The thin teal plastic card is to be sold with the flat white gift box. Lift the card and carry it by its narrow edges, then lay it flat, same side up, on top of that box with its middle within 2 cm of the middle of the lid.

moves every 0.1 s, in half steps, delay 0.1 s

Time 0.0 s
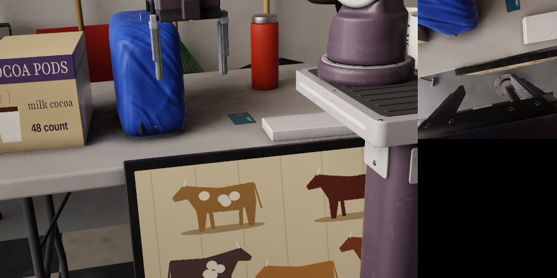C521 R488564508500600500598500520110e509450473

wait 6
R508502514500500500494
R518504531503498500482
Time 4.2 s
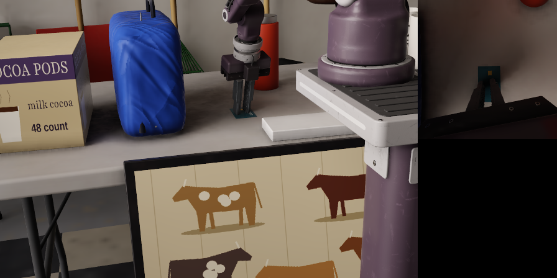C521 R515609589491597524594500535015e530513519

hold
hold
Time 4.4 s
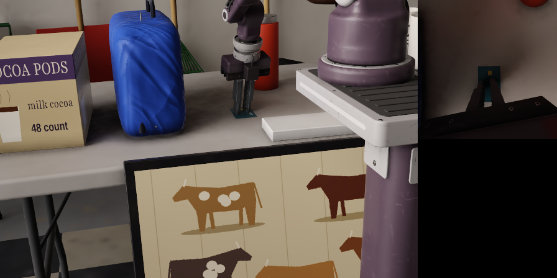C521 R515609589491597524594500535015e530513519

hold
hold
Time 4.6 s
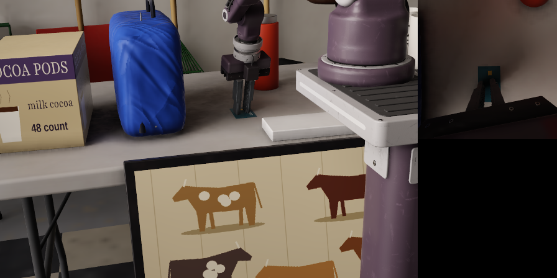C521 R515609589491597524594500535015e530513519

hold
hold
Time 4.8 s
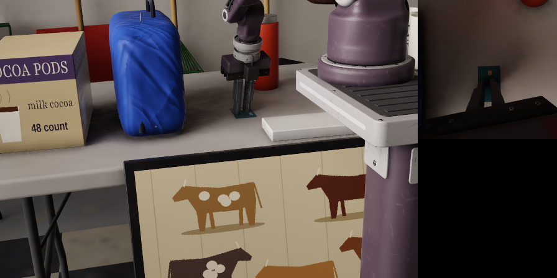C521 R515609589491597524594500535015e530513519

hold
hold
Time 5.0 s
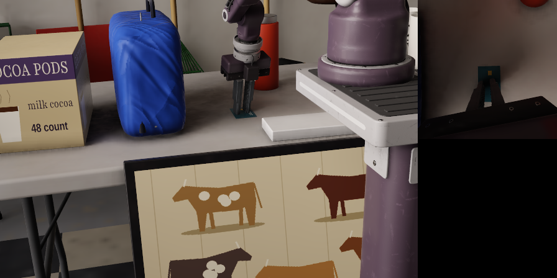C521 R515609589491597524594500535015e530513519

R500506503504502502500
R500494507507502502500
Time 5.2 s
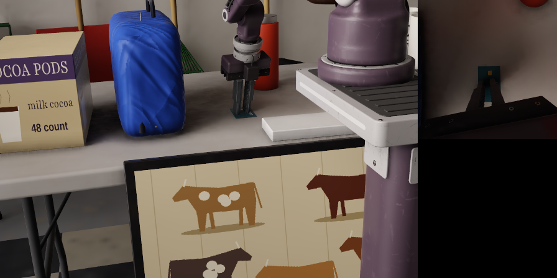C521 R515609589491597524594500535015e530513519

R503482520514504505500
R505474534519506506500
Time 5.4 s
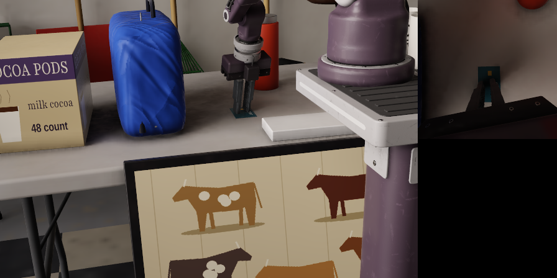C521 R515608590490596527594500534015e530512519

R508480541519506506500
R505494541515504504500
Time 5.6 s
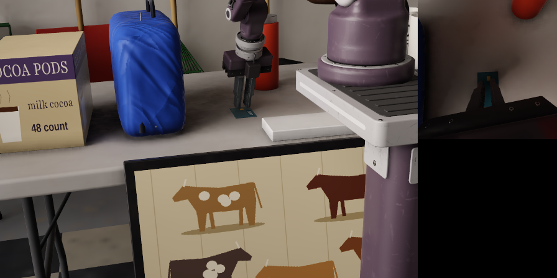C521 R515605593489593534595500532015e530509519

R504510532510502503500
R503520520
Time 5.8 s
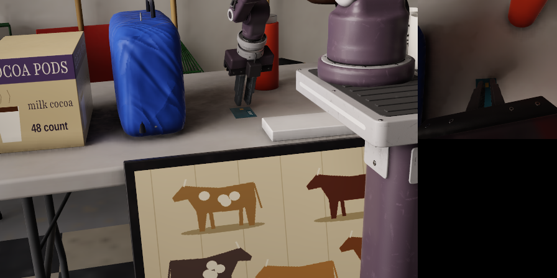C521 R516605597488592538595500531015e531510519

R503522510
R502518503
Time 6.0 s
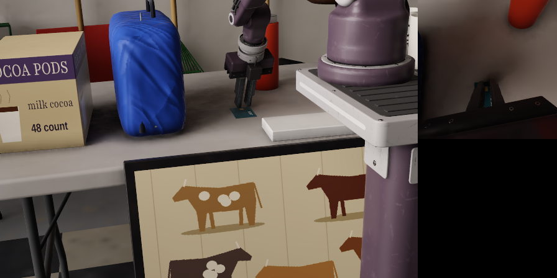C521 R516607599488591539595500531015e531514519

R500510500
hold
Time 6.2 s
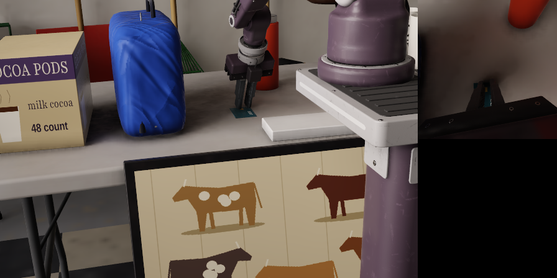C521 R516608599487591539595500531015e531516519

hold
hold
